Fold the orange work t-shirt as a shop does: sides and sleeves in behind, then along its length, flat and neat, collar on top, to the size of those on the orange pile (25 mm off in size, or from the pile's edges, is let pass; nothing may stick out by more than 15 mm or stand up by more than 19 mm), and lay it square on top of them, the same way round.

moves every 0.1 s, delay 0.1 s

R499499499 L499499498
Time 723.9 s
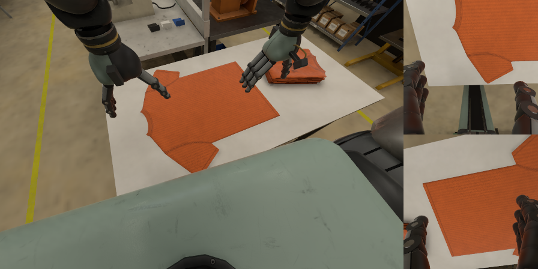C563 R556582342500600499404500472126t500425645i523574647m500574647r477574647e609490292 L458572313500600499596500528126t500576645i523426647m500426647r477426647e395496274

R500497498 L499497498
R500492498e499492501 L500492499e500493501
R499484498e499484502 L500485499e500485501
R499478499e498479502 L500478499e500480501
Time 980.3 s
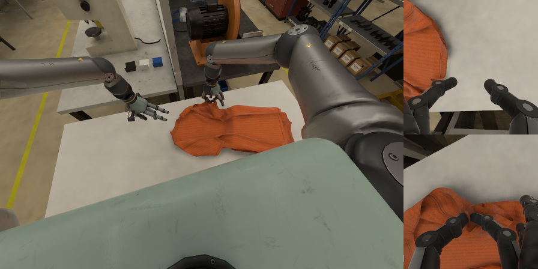C564 R515661386501600508599499489000t500488645i523578645m500506647r477578645e565554340 L431651349521598498403521510040t500529645i523397629m500472647r477397629e392539290

R489487489505509499500 L490499506e502507502
R489489489505510499500 L490500505
R489492488505510499500 L490500504
R489493488506509499500 L491499505500500501500
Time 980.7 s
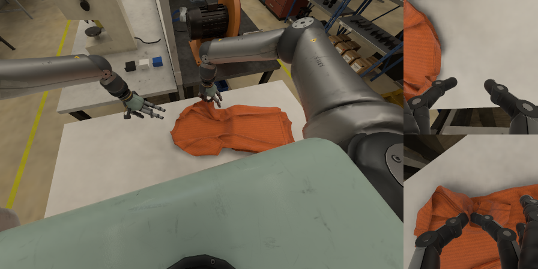C564 R510655382505599516596500473000t500488645i523578645m500506647r477578645e565551340 L426650353521598498403521510040t500529645i523397629m500472647r477397629e391541291

R489495487507509499500 L493499504
R490496486507509499500 L494499503
R490496485507509499500
R491497484507509499500
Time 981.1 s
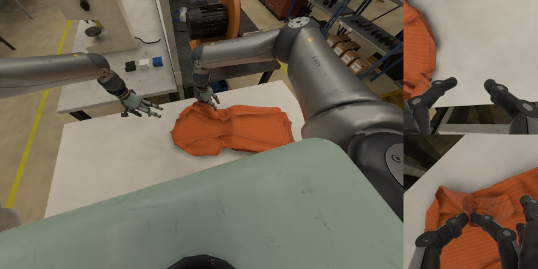C564 R506654377509597524592501462000t500488645i523578645m500506647r477578645e563551340 L423650354521598498403521510040t500529645i523397629m500472647r477397629e392541291

R491497483507509499500 L500499499
R491497483507509499500e478497500
R491498482507509499500e475493500
R492499482507509499500e473490500
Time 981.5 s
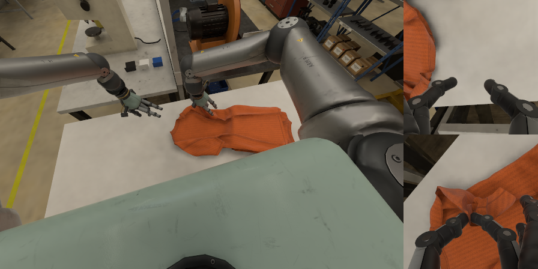C564 R502653371514593533587505450000t500488645i523578645m500506647r477578645e557551341 L423651355521598498403521510040t500529645i523397629m500472647r477397629e392541291

R493500482507508498500e469492498
R494500483508508498500e467493497 L501499499
R494503483508508498500e465496495
R495506483507507498500e465498494
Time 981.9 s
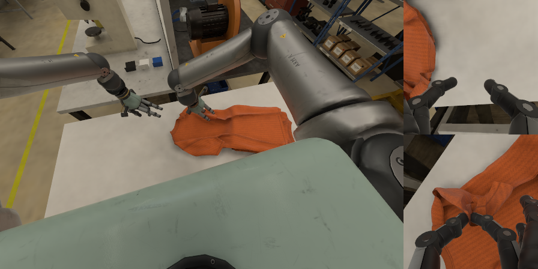C564 R499653364521589541580509441000t500488645i523578645m500506647r477578645e545547340 L423651355521598498403521510040t500529645i523397629m500472647r477397629e393541291

R496509482507506498500e463500492
R496511482508506499500e463503490
R496512483508506499500e464506488
R496513484507506498500e463506486
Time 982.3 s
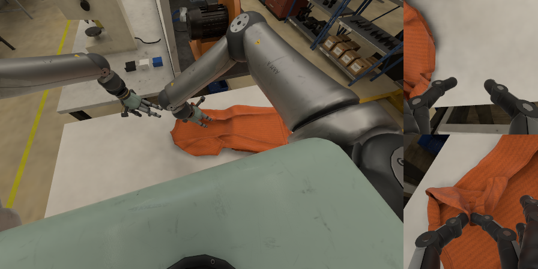C564 R497658356528582550574515434000t500488645i523578645m500506647r477578645e525547335 L423651355521598498403521510040t500529645i523397629m500472647r477397629e393541291

R497513485506506498500e466511484
R498513486506505498500e472515485
R499516486506504497500
R499517488506503496500
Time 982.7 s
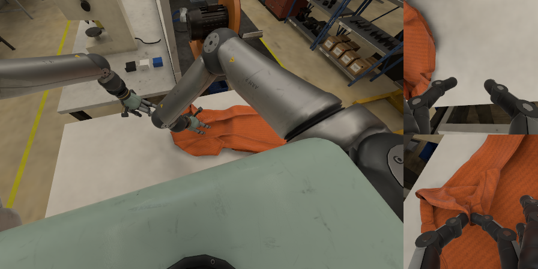C563 R496664351534577554569518430000t500488645i523578645m500506647r477578645e515551330 L423651355521598498403521510040t500529645i523397629m500472647r477397629e393541292

R499517489506503496500
R499516490505502497500
R500510493503501499500
hold
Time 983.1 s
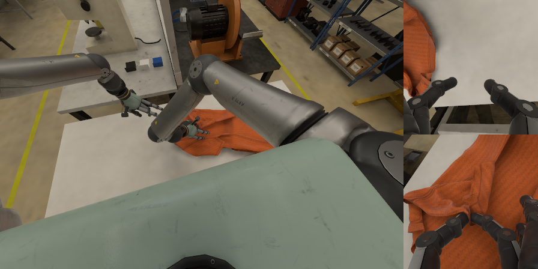C563 R495671347540571558568520429000t500488645i523578645m500506647r477578645e506562323 L423651355521598498403521510040t500529645i523397629m500472647r477397629e393541292

hold
hold
hold
R502500499
R502500500 L502499499
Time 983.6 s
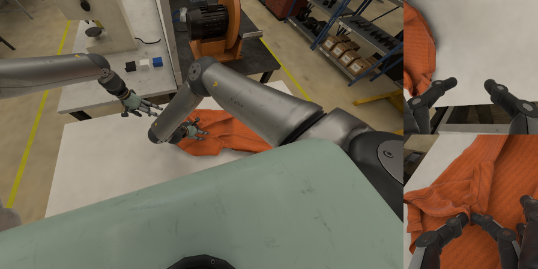C563 R495671347539571559568521429000t500488645i523578645m500506647r477578645e506563323 L423651355521598498403521510040t500529645i523397629m500472647r477397629e393541292

hold
hold
hold
hold
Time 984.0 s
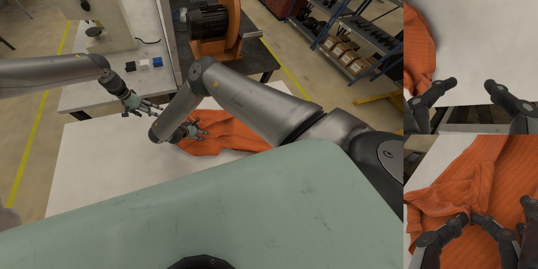C563 R495672347539571559568521429000t500488645i523578645m500506647r477578645e506563323 L423651355521598498403521510040t500529645i523397629m500472647r477397629e393541292

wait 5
R501498499498498499500
R501497498496496497500
R501497498494494496500
R501497497493493496500
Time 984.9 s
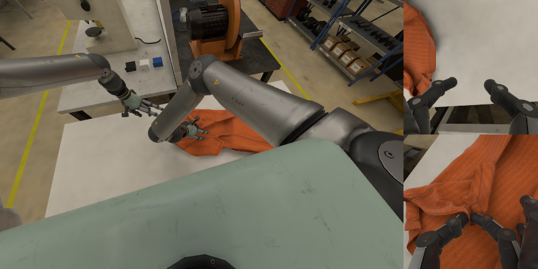C563 R495671347539572557571516432000t500488645i523578645m500506647r477578645e506562323 L423651355521598498403521510040t500529645i523397629m500472647r477397629e393541292

R500497496493493496500
R500498495492493495500
R500499494492492495500
R500500493492492496500
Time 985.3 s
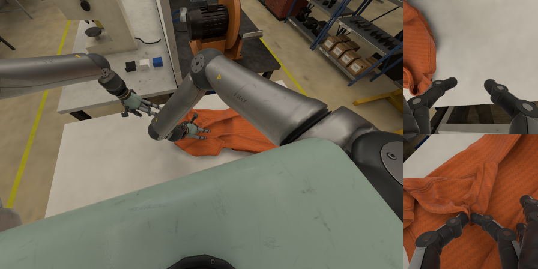C563 R494671345538576552580501440000t500488645i523578645m500506647r477578645e508559325 L423651355521598498403521510040t500529645i523397629m500472647r477397629e393541292

R499501492493492497500
R499502491493492497500
R499504491494492498500
R499504492495494498500
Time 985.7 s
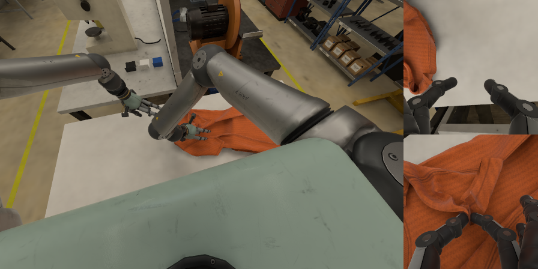C563 R494672342536579549586493449000t500488645i523578645m500506647r477578645e508558326 L423651355521598498403521510040t500529645i523397629m500472647r477397629e393541292

R500502495497497499500
R501500497
hold
hold
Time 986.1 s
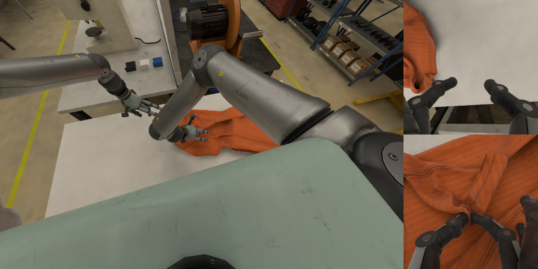C563 R493673340535581548588490453000t500488645i523578645m500506647r477578645e509557326 L423651355521598498403521510040t500529645i523397629m500472647r477397629e393541292

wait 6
Rt500516492i500503498m500476485r500503499
R501499499t500502497i500512493m500494494r500513493
Rt500488500i500519489m500514499r500520488
Rt500484500i500515491m500520500r500516490
Rt500483501i500513491m500523501r500512491
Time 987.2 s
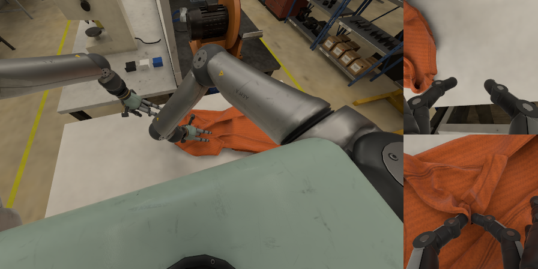C563 R493672340535581548588490453008t500484644i523593637m500511645r477593637e509557326 L423651355521598498403521510040t500529645i523397629m500472647r477397629e393541292

Rt500490501i500505495m500512501r500506494
Rt500496500i500508493m500504500r500504496
Rr500504496
Ri500503497r500504496
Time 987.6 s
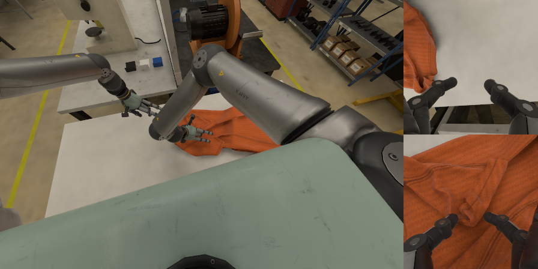C563 R493672340535581548588490453037t500472645i523600631m500527646r477598633e509557326 L423651355521598498403521510040t500529645i523397629m500472647r477397629e393541292

Ri500503498r500504496
R501498500i500502498
hold
hold
